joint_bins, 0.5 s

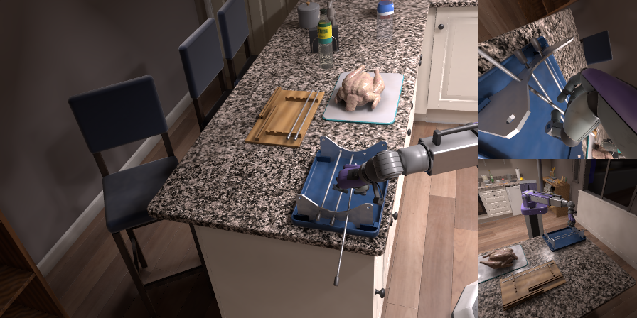R joints -48 91 117 -41 -71 28, 582 401 86, 14 -44 -89, 95 30 0, 2, tips 17 32 104, 18 63 105, 6 36 87, -9 31 79, -18 32 70. Torso joints 672. Base. Camera 62 1370 1072, 57 -57 -59, -77 -61 -16

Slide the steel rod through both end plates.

128 127 127 128 129 129 0 128 131 128 129 125 127 128 128 128 128 128 128 128 128 128 128 128 128 128
